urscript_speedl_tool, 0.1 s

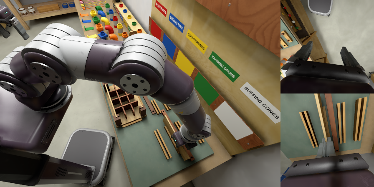R 173 602 144, -1 100 3, 92 0 38, 5. L -613 378 594, 0 100 0, -99 0 13, 94. Base. Camera 679, 0 83 55, 100 0 0

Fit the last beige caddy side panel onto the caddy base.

speedl(in_tool([0.042, -0.012, -0.151, 0.00, 0.00, 0.00]), a=5) # right
rq_move(255) # right
speedl(in_tool([0.000, 0.000, 0.000, 0.00, 0.00, 0.00]), a=5) # left
rq_move(0) # left
set_base([0.000, 0.000, 0.00])
